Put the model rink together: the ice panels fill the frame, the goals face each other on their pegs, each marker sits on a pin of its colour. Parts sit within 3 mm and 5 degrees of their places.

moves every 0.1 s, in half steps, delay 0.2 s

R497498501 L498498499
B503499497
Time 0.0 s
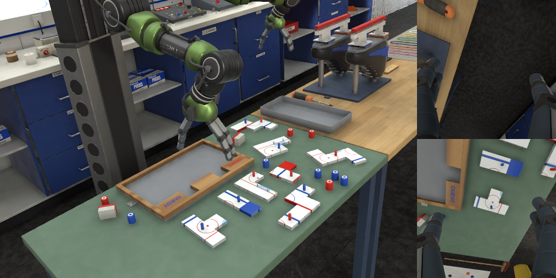C527 R487619470500600500589500454126t500425646i512574647m488574647e443535518 L569619702500600500411500546126t500575645i512426647m488426647e503541674

B511495488
B521489476
L500498494 B531483465
B539478457
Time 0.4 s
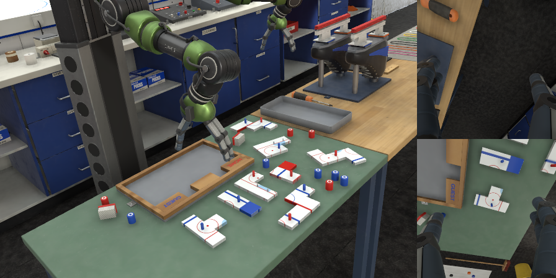C527 R485618467500600500588500452126t500425646i512574647m488574647e443535516 L572619697500600500412500548126t500575645i512426647m488426647e505541672

B545475451
B547474448
B547474447
B544475450
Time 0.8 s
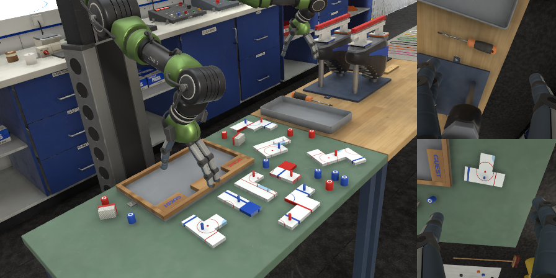C527 R476619440500600500581500441126t500425646i512574647m488574647e440534497 L591620657500600500419500559126t500575645i512426647m488426647e519541645

B538479456
B530483465
B521489476
B511494488
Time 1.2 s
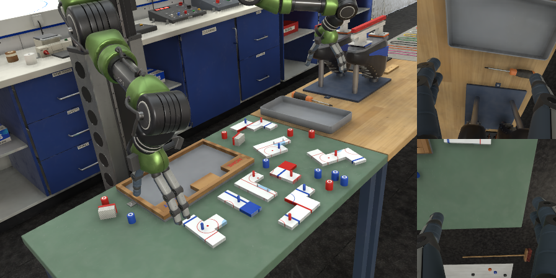C527 R461620415500600500572500431126t500425646i512574647m488574647e432535476 L605619614500600501428500569126t500575645i512426647m488426647e532541610

hold
R498492510
hold
hold
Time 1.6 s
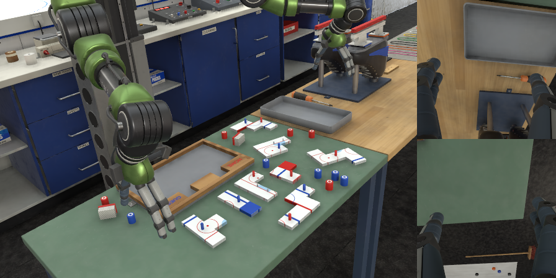C527 R457619409500600500570500428126t500425646i512574647m488574647e429536469 L607619604500600501430500572126t500575645i512426647m488426647e535541599

hold
hold
hold
hold
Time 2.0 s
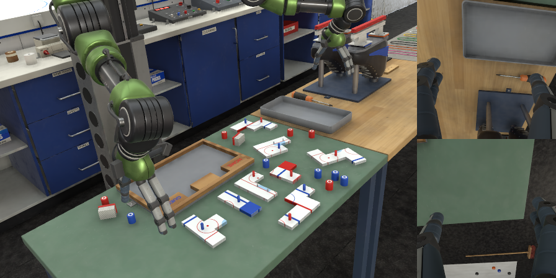C527 R457619410500600500570500428126t500425646i512574647m488574647e430535469 L607620605500600500430500572126t500575645i512426647m488426647e536541599

hold
hold
hold
hold
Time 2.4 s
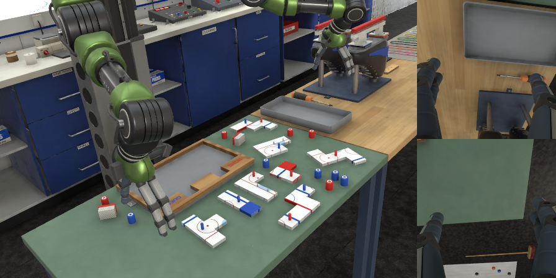C527 R457619410500600500570500428126t500425646i512574647m488574647e429535469 L607619604500600500430500572126t500575645i512426647m488426647e536541599

R498506499e504500495 L498504499e505502498
R497518501e504514495 L498518499e505516498
R497536501e504530495 L497536501e505532498
R497552503e505538491 L497552501e507542498
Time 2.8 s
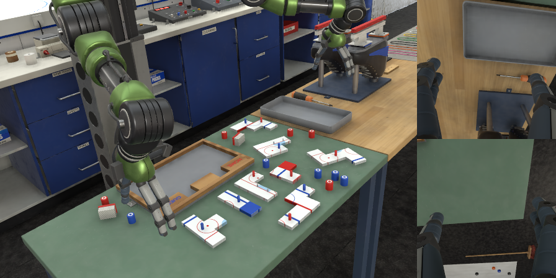C527 R457620410500600500570500428126t500425646i512574647m488574647e430535469 L607620604500600500430500572126t500575645i512426647m488426647e536541599

R497562501e507538488 L497560501e507546498
R497558501e505542491 L497558501e507548498
R497554501e505544493 L498554499e505548498
R497548503e503548497 L497548501e503550499
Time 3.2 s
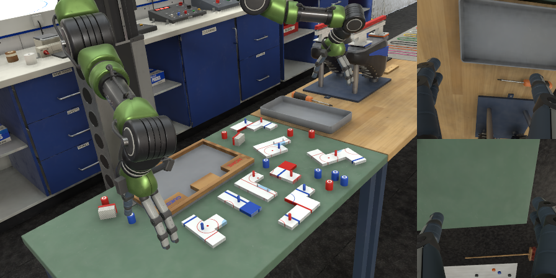C527 R457629410500600500570500428126t500425646i512574647m488574647e430541468 L607629604500600500430500571126t500575645i512426647m488426647e536548599

R497538503e499554502 L497536501e499552497
R497522503e499540504 L497520501e498538499
hold
hold
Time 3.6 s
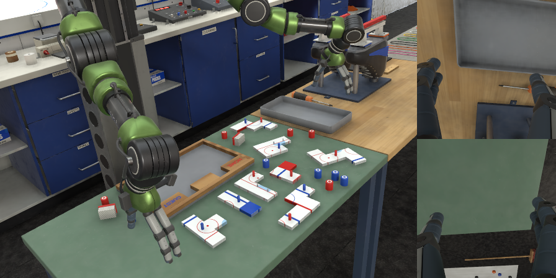C527 R457637410500600500570500428126t500425646i512574647m488574647e430550468 L607638604500600500430500572126t500575645i512426647m488426647e536557599

hold
hold
hold
R509498504498508499500t500508500i500492500m500492500 L490498488499506497500t500491500i500509500m500509500
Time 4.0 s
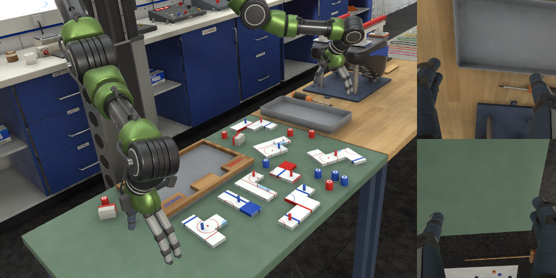C527 R457638410500600500570500428126t500425646i512574647m488574647e429554469 L607638604500600500430500572126t500575645i512426647m488426647e536560599

R522500508495516496500t500512500i500488500m500488500 L483500470499514497500t500488500i500512500m500512500
R545502517492528493500t500511500i500489500m500489500 L467504445498526495500t500489500i500511500m500511500
R560506527488540491500t500510499i500490499m500490499 L454508423497538492500t500497500i500501500m500501500
R580512543490552492500t500511500i500489500m500489500 L431516401498548495500t500486502i500511502m500511502
R589518564495560496500t500511500i500489500m500489500 L414518388499552497500t500497500i500502500m500502500
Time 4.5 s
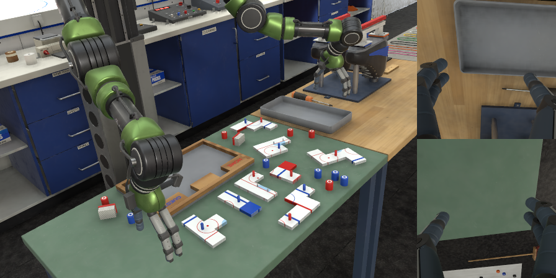C527 R459638410501600498566498425113t500434646i512564647m488564647e430554470 L606638601501600500434501575113t500566646i512436647m488436647e532563597

R590522585500564496500t500512500i500488500m500488500 L402522382503554503500t500485501i500513501m500513501
R578524604503564497500t500511500i500489500m500489500 L400522381505556504500t500504499i500498499m500498499
R553524620507562498500t500511500i500489500m500489500 L400524379504560506500t500505499i500497499m500497499
R535524629509562499500t500501500i500499500m500499500 L403526378502562505500
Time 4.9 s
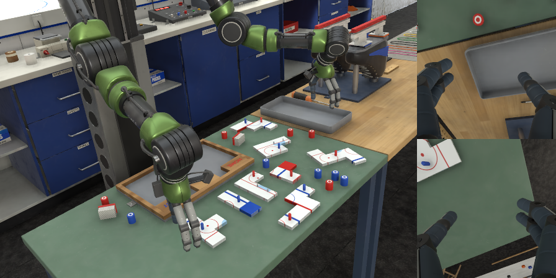C527 R473640418503600493539492408089t500446646i512552647m488552647e433557476 L594641584503600498457503590097t500557647i512442648m488442648e515571592

R527526632511564500500t500509499i500493499m500493499 L406528377501564503500
R532530630511566498500t500503500i500497500m500497500 L406530375499566502500
R548532621509568499500t500505500i500495500m500495500 L408530375498568499500
R563536616505570498500t500508499i500493500m500493500 L408532375497568501500
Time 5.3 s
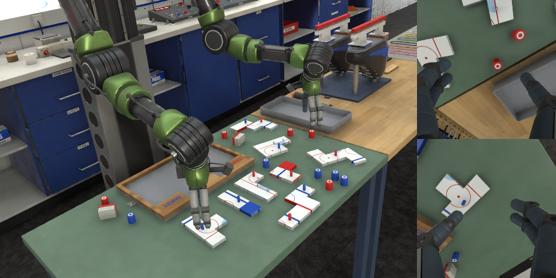C527 R484645441500600496498496400070t500456646i512543647m488543647e429567490 L575646560500600501497499600103t500561646i512441647m488441647e503575587

R572536609503570499500t500519496i500485498m500485498 L409534378497568501500
R572536604501568498500t500506499i500496499m500496499 L411534379499566502500
R562534590501560498500t500495501i500503500m500503500 L420532390500558500500
R552530577501550498500t500489502 L429528405498550499500
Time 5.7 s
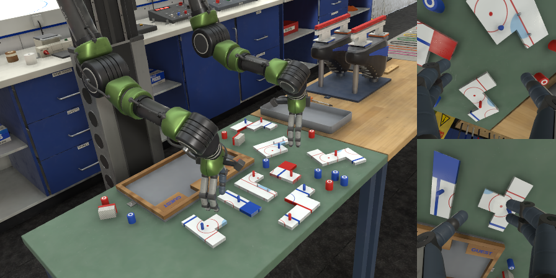C527 R494651462499600500457499410050t500467645i512534646m488534646e425573502 L559652538500600501537499593103t500561646i512440647m488440647e496576583

R537524555501536498500 L448524429497538501500
R524518539499524497500 L463520452497526501500
R514510520499514497500 L482510474
L491504490
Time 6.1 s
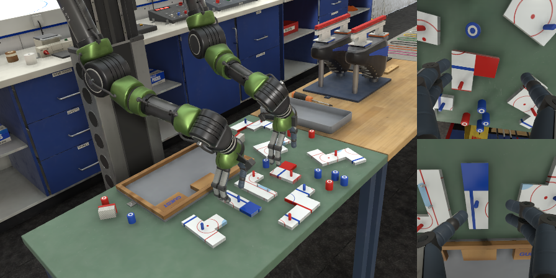C527 R503656475499600500433500426056t500463645i512536646m488536646e424575509 L548657522501600501562499578103t500561646i512440647m488440647e493575577

hold
hold
hold
L499498502500502500500
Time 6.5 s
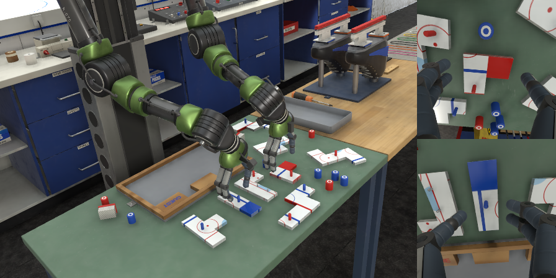C527 R506658479500600500427500432058t500462645i512537646m488537646e423575511 L544659517500600500569500573103t500561646i512440647m488440647e493575575

hold
R497498501
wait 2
R497498501
L500504500
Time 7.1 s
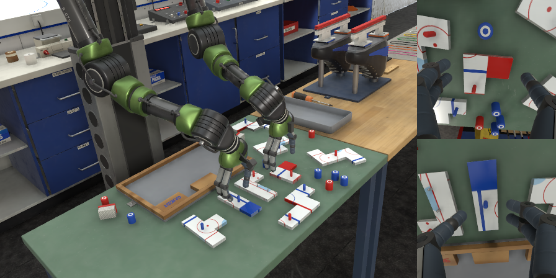C527 R506658478500600500427500432058t500462645i512537646m488537646e423575511 L544659517500600500569500572103t500561646i512440647m488440647e492575576

L501508498
L501510496
L501512496
L500512496
L499512497
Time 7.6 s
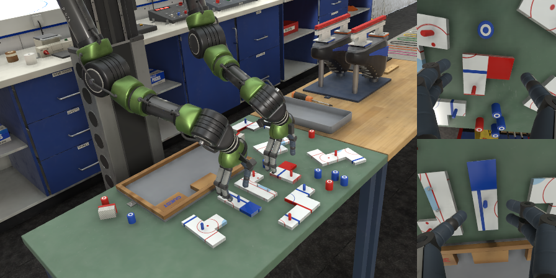C527 R506658478500600500427500432058t500462645i512537646m488537646e423576511 L545660516500600500569500572103t500561646i512440647m488440647e493574575

L499512497
L500512500
L500512500
L499512502
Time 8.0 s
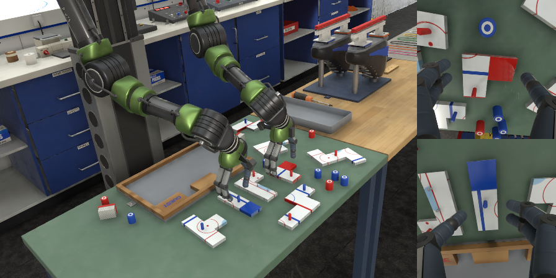C527 R506658478500600500427500432058t500462645i512537646m488537646e423576511 L545663516500600500569500572103t500561646i512440647m488440647e494573573

L499512502
L499512502
L500512500
L499512502
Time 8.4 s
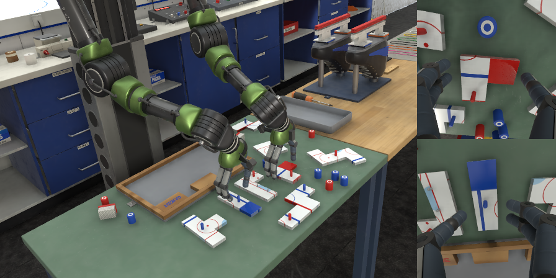C527 R506658478500600500427500432058t500462645i512537646m488537646e423576511 L545665516500600500569500572103t500561646i512440647m488440647e495573572

L497512501
L497514503
L497512501
L499498502
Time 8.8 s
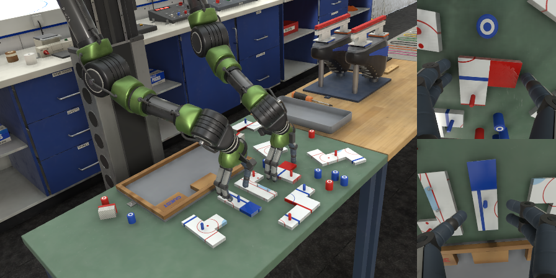C527 R506658478500600500427500432058t500462645i512537646m488537646e423576511 L545668516500600500569500572103t500561646i512440647m488440647e495572570

hold
hold
hold
hold
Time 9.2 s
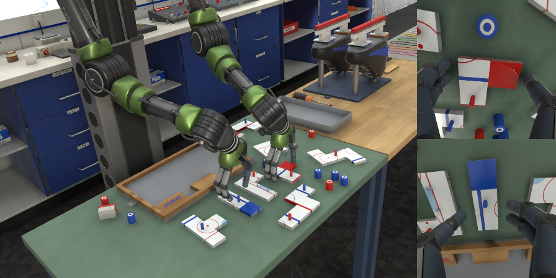C527 R506658479500600500427500432058t500462645i512537646m488537646e423576511 L545668516500600500569500572104t500561646i512440647m488440647e496572570

hold
R491494501 Lt500496500i500505500m500505500
R484488498500502500500 L497500503
R470482495500506500500 Lt500496500m500505500
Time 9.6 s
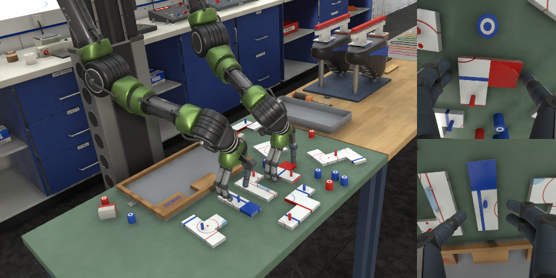C527 R506658478500600500427500432058t500462645i512537646m488537646e423576511 L545668516500600500569500572104t500561646i512440647m488440647e495572570

R459476491500508500500 Lt500496500i500505500m500505500
R442468489500512500500 Lt500496500i500505500m500505500
R429464484500514500500 Lt500496500i500505500m500506500
R421462483500516500500 Lt500496500i500506500m500506500
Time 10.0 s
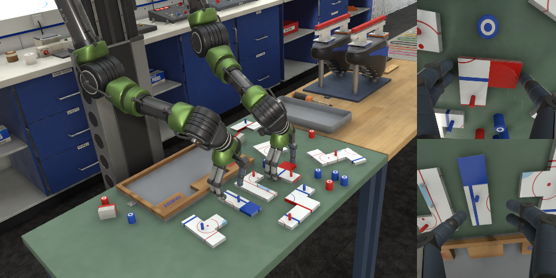C527 R502656478500600500425500434058t500462645i512537646m488537646e419577513 L545668516500600500569500572096t500557646i512444646m488444646e495572570

R419464482500518500500 Lt500496500i500506500m500506500
R428470486499516502500 Lt500495500i500506501m500506501
R438476487499514502500 L499496502t500501500i500501501m500506501
R454484491499510502500 L495486502501504498500t500496500i500505500m500505500
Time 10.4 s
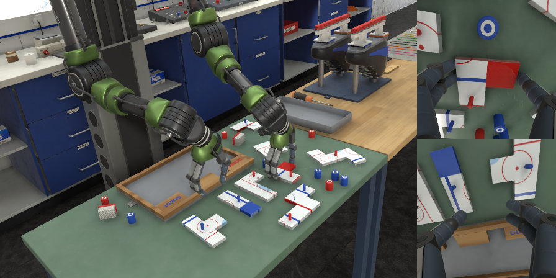C527 R487649474501600500418501442058t500462645i512537646m488537646e408579518 L545668516500600500569500572087t500553646i512449646m488449646e495572570

R468490494500508500500 L487472501501510498500t500486500i500511500m500510500
R482494497 L467452502500526500500t500476498i500517499m500516499
L442438506500544500500t500474498i500518499m500517499
L407440510500572500500t500474498i500520499m500519499
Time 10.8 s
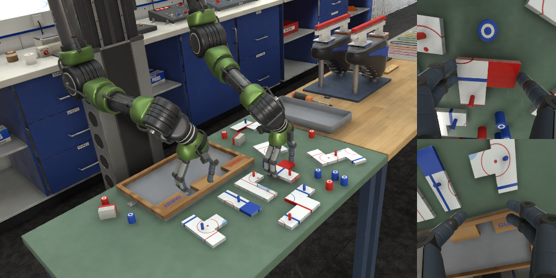C527 R480646472501600500415501447058t500462645i512537646m488537646e402580522 L544665516500600500572500570084t500552645i512451647m488451646e494573572

R499498502 L377452513500594500500m500520499
L360472515500612500500
L355488516500620500500
L356502514500622500500
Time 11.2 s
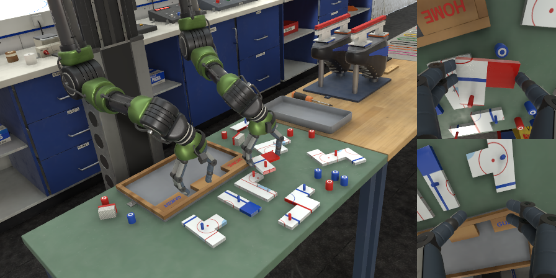C527 R479646472501600500415501448058t500462645i512537646m488537646e402580523 L527655517500600500595500533083t500551645i512450646m488451646e483579587

L362512514499620502500
L376520511499608502500
L396526510499594502500
L422528507497568501500
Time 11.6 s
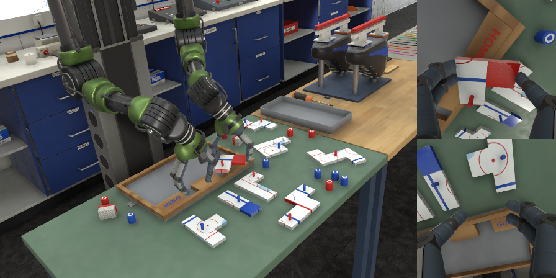C527 R479646472501600500415501448058t500462645i512537646m488537646e402580523 L503656519501600501593499462083t500551645i512450646m488451646e476580607

L448528506497546501500
L473520503
L489510502499510502500
hold
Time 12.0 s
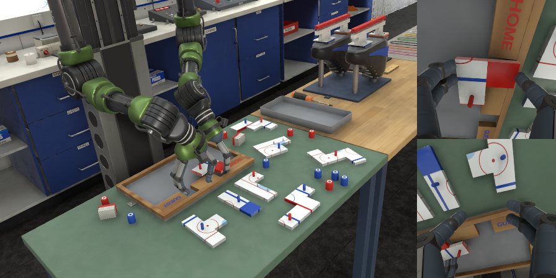C527 R479646472501600500415501448058t500462645i512537646m488537646e402580523 L490660520502600500571499429083t500551645i512450646m488451646e477580615

hold
hold
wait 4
L503496503499502504500
L505496504496504505500
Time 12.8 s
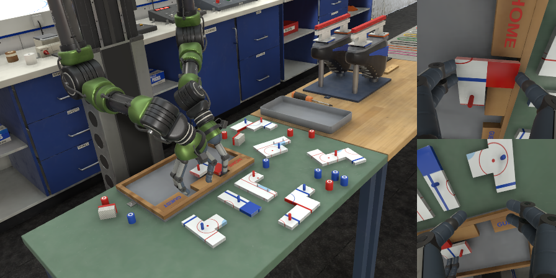C527 R479646472501600500415501448058t500462645i512537646m488537646e402580523 L489661520501600500569499427083t500551645i512450646m488451646e477580616

L505498504493504502500
L501504503491502495500
L499508504491500490500
L496510505492500488500
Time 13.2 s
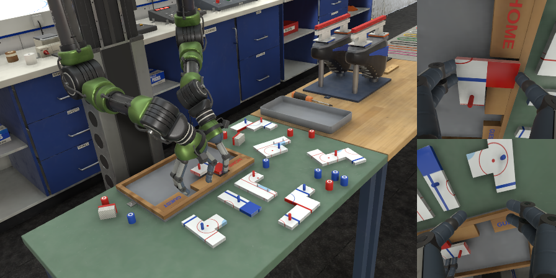C527 R479646472501600500415501448058t500462645i512537646m488537646e402580523 L490661521499600497568499426083t500551645i512450646m488451646e477579617

L497508503492500488500
L497506501493500491500
L500504500
L503502499
